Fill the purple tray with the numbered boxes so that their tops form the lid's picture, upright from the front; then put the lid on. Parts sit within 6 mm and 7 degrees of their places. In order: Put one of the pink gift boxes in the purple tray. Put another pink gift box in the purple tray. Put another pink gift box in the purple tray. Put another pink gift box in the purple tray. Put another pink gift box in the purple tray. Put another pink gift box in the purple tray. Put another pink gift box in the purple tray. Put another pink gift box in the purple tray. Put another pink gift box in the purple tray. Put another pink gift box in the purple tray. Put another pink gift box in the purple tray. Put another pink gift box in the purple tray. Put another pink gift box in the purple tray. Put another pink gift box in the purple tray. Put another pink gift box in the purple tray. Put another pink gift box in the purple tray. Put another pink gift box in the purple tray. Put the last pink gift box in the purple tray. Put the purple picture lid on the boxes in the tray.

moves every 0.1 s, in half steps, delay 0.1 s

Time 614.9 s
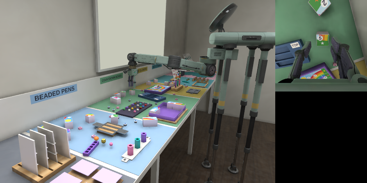C514 R488589651500600500448500585054e567532607

hold
R500500500
hold
R500508500
R500520502
R499532504500498500500
R500536502
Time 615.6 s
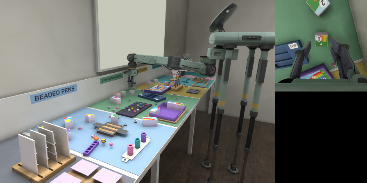C514 R487591652500600500448500585054e566533607

R500532500
R500522500
R500512500
R500504500
hold
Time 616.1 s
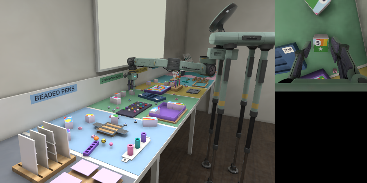C514 R487598652500600500447500585054e566537607

R500500500500500500482
hold
hold
hold
hold
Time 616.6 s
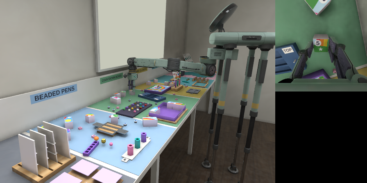C514 R487598652500600500447500585039e566537607

hold
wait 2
R500484500
R500466498
R503442492500502500500
R509428481500506500500
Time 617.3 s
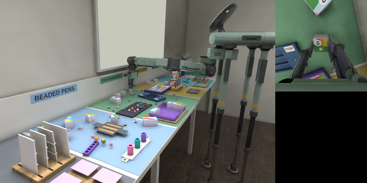C514 R487595652500600500447500585039e566535607

R519428454500514500500e521472471
R531444430500520498500
R541470409500522498500
R544490404500522500500
R544500400500520500500
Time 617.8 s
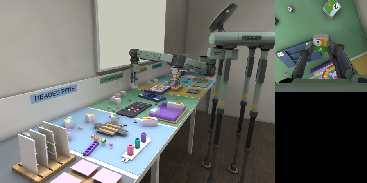C514 R494579637500600500459500591039e574528596

R544502400498520498500
R546502398498520498500
R546500398500520500500
R544500400500520500500
R544500398500520498500
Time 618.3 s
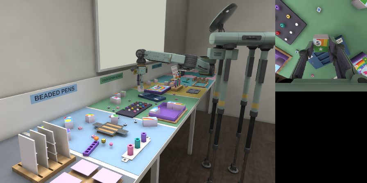C514 R507579610499600500478500597039e591528578

R544500400500520498500
R544500402500520498500
R544500400498520500500
R544500400498520500500
R544500400500520500500
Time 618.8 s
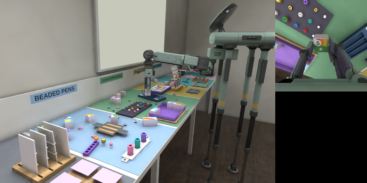C514 R519579582500600500497500600039e608530568

R544500400500520500500
R546500398500520500500
R544500400500520498500
R544500398498522498500
R544500400498522500500
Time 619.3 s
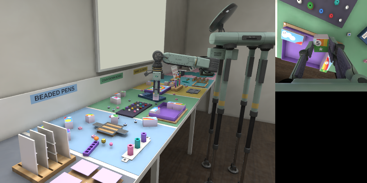C514 R532579554500600501516499599039e621532562

R546500400498520500500
R546500400500520500500
R544500398500522500500
R544502402498522500500
R538506415498522500500
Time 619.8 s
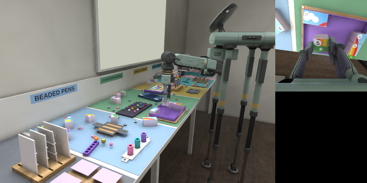C514 R544579527500600501536499593039e626533560

R529514434498520500500
R516520462498512500500
R504522486
R500514498
R500506502
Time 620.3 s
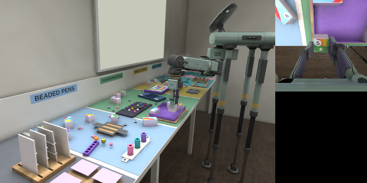C514 R551583512500600500548500588039e626536560

hold
hold
R498506500
R498516500
R498534500
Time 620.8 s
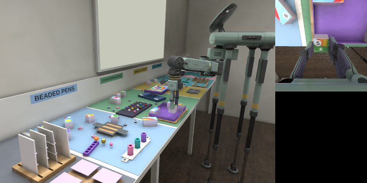C514 R551584512500600500548500588039e626536560

R500548498
R501550496
R501542496
R500528498
R500514500
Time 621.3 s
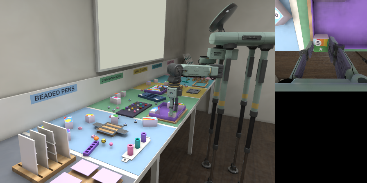C514 R551595512500600500548500588039e627542559

hold
R500502500
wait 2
R500502500500502500505
hold
R500502500500500500500
